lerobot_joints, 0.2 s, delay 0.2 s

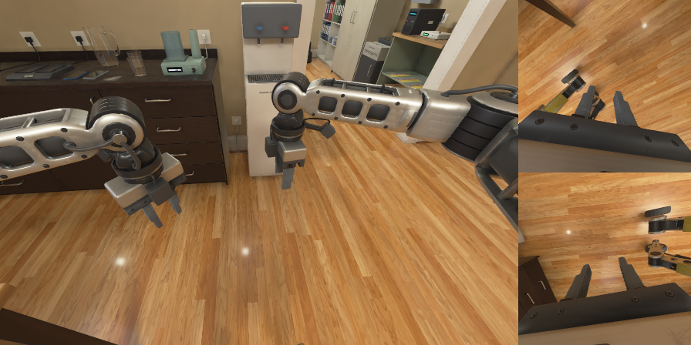R joints 87 35 -87 94 87 -91 -33, 470 -140 98, 0 0 -100, -100 -3 0, 50. L joints 88 40 -89 112 -92 90 112, 400 130 100, 0 0 -100, 64 -77 0, 34. Torso joints 363. Base. Camera 122 -15 442, 73 -13 -67, -18 -98 0
{"right_j1.pos": 86.7, "right_j2.pos": 35.0, "right_j3.pos": -87.3, "right_j4.pos": 94.1, "right_j5.pos": 87.3, "right_j6.pos": -91.2, "right_j7.pos": -32.7, "right_grip.pos": 46, "left_j1.pos": 87.9, "left_j2.pos": 39.9, "left_j3.pos": -89.2, "left_j4.pos": 111.8, "left_j5.pos": -91.7, "left_j6.pos": 90.0, "left_j7.pos": 111.6, "left_grip.pos": 31, "t1.pos": 363.0, "forward.pos": 0.0, "left.pos": 0.0, "turn_left.pos": 0.0}

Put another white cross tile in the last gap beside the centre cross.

{"right_j1.pos": 86.7, "right_j2.pos": 34.8, "right_j3.pos": -87.3, "right_j4.pos": 94.0, "right_j5.pos": 87.3, "right_j6.pos": -91.2, "right_j7.pos": -32.6, "right_grip.pos": 46, "left_j1.pos": 87.9, "left_j2.pos": 39.9, "left_j3.pos": -89.2, "left_j4.pos": 111.7, "left_j5.pos": -91.7, "left_j6.pos": 90.0, "left_j7.pos": 111.5, "left_grip.pos": 31, "t1.pos": 363.0, "forward.pos": 64.2, "left.pos": 1.9, "turn_left.pos": 4.7}
